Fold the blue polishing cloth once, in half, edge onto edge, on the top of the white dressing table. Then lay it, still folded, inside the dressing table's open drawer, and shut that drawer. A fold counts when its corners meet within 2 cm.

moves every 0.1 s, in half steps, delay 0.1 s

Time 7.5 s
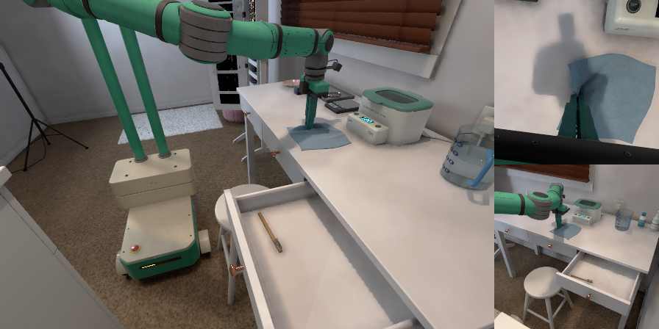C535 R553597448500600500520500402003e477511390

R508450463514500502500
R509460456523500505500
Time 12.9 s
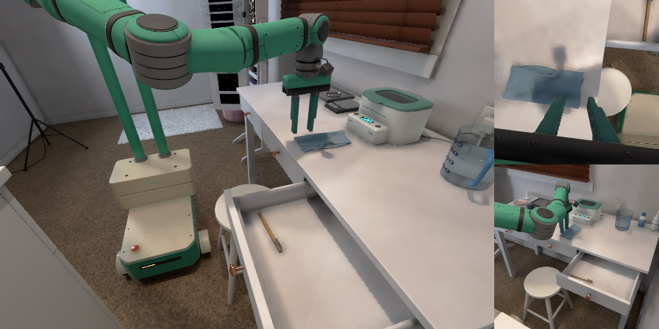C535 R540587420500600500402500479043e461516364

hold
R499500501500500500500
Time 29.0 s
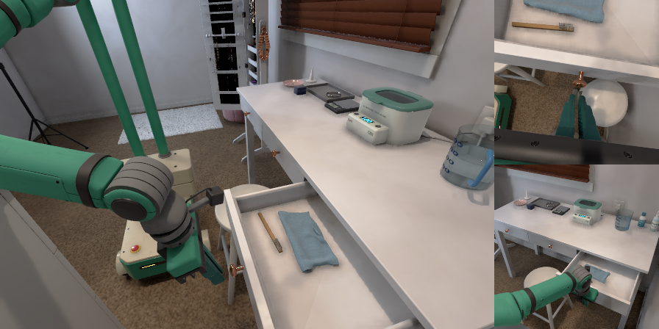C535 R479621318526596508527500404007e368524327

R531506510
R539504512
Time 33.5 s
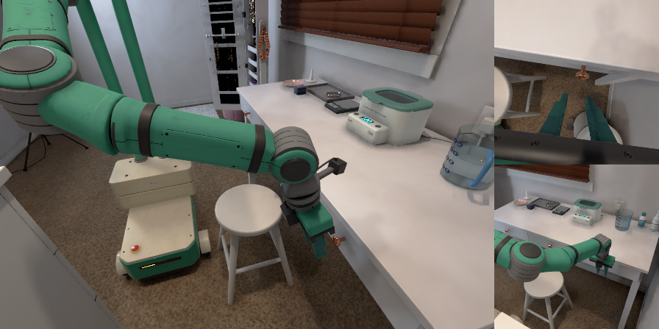C535 R533618333527596507527500404047e421522335

R456416488
R463424490501498501508
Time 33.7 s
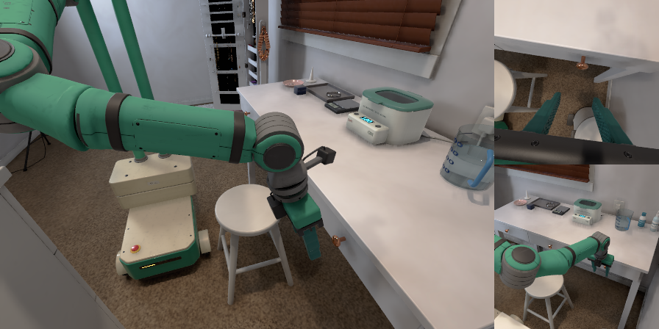C535 R527610332527596507527499404073e413518330

R474446492
R484466496
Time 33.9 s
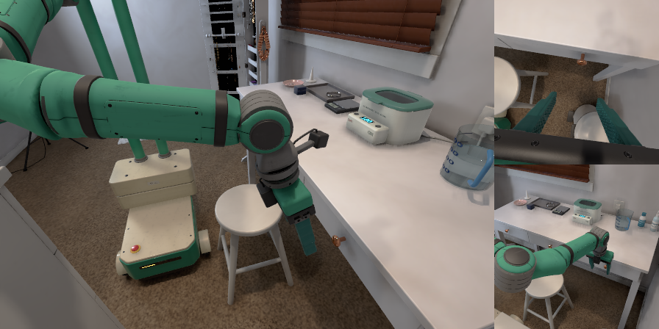C535 R523601330527596507527499404081e408514327

R494484497
R499494499
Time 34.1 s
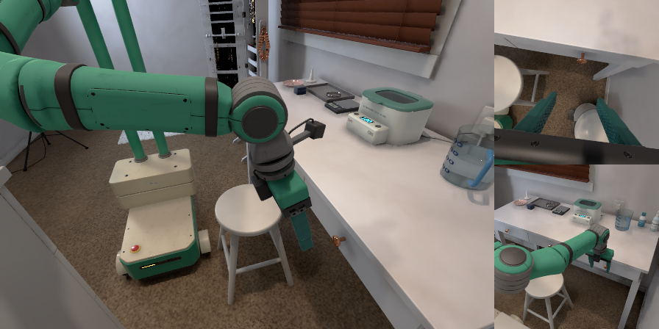C535 R521597330527596507527500404081e406512325

R500500500
hold
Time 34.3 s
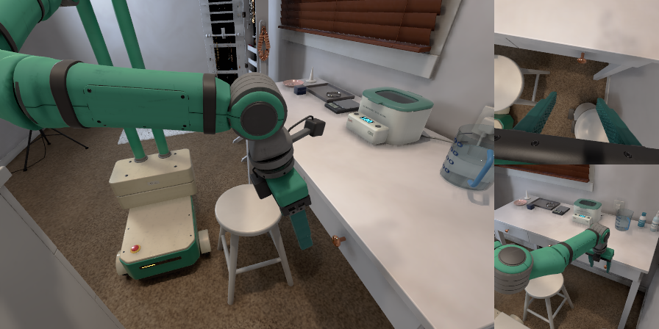C535 R521597330527596508527500404081e406511325

hold
hold
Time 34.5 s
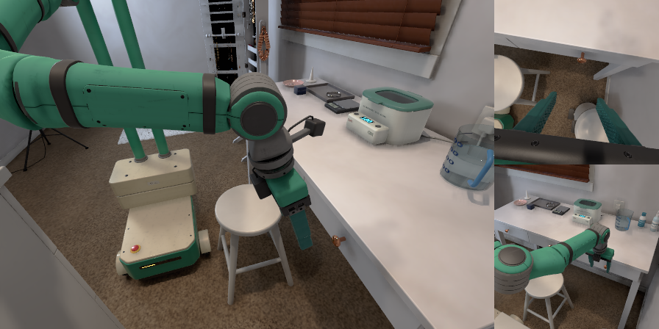C535 R521597330527596508527500404081e406511325

hold
hold
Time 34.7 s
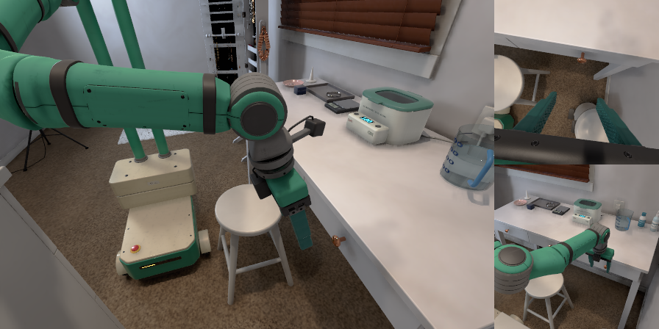C535 R521597330527596508527500404081e406511325

hold
hold
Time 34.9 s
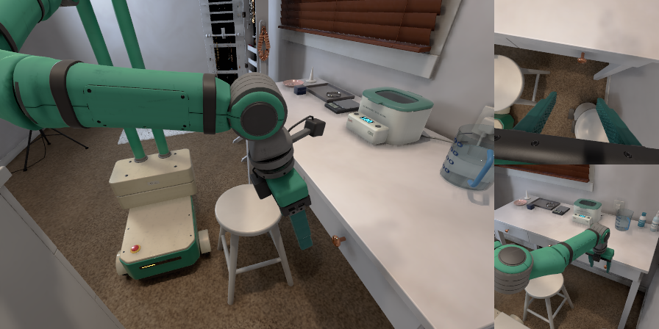C535 R521597330527596508527500404081e406511325

hold
hold
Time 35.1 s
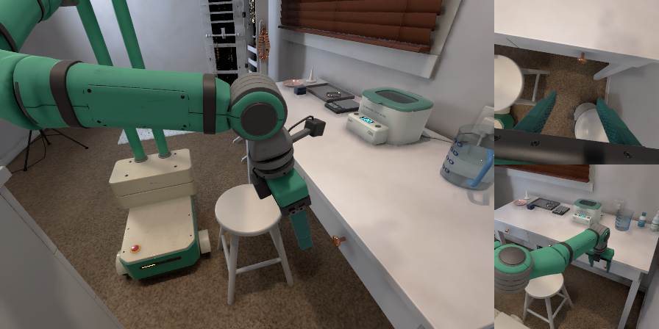C535 R521597330527596508527500404081e406511325

done
